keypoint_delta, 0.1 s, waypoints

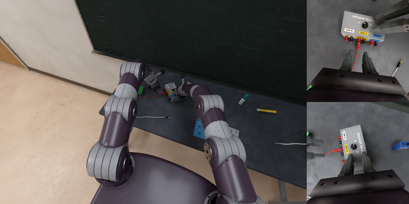R 166 768 640, -14 82 56, 97 0 26, 28. L 46 759 654, 43 89 14, 31 1 -95, 30. Camera 1651, 0 81 59, 100 0 0

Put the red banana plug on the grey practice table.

R500512500494501496503502499 L505513500500499501498499501
